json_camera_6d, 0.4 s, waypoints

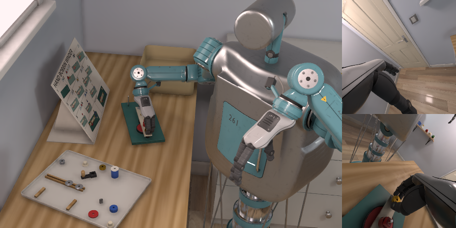R -92 59 1956, -4 84 54, 28 53 -80, 16, tips 15 31 124, 23 62 125, 6 63 125. L 182 116 1082, -5 83 55, 76 -33 56, 96, tips 15 12 123, 21 -106 124, 4 -106 125. Base. Camera 1188, 5 -83 -55
{"right": {"position": [-0.092, 0.059, 1.956], "rotation": [0.958, -0.125, 0.258, 0.284, 0.528, -0.800], "gripper": 0.016, "thumb": [0.015, 0.031, 0.124], "index": [0.023, 0.062, 0.125], "middle": [0.006, 0.063, 0.125]}, "left": {"position": [0.182, 0.116, 1.082], "rotation": [-0.647, -0.447, 0.618, 0.761, -0.327, 0.560], "gripper": 0.096, "thumb": [0.015, 0.012, 0.123], "index": [0.021, -0.106, 0.124], "middle": [0.004, -0.106, 0.125]}, "base": [0.000, 0.000, 0.000]}

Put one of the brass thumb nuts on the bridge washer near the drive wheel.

{"right": {"position": [-0.092, 0.060, 1.957], "rotation": [0.997, 0.069, -0.028, -0.061, 0.547, -0.835], "gripper": 0.001, "thumb": [0.015, 0.050, 0.117], "index": [0.022, 0.051, 0.121], "middle": [0.006, 0.054, 0.121]}, "left": {"position": [0.182, 0.116, 1.082], "rotation": [-0.647, -0.447, 0.618, 0.761, -0.327, 0.560], "gripper": 0.096, "thumb": [0.015, 0.012, 0.123], "index": [0.021, -0.106, 0.124], "middle": [0.004, -0.106, 0.125]}, "base": [0.000, 0.000, 0.000]}
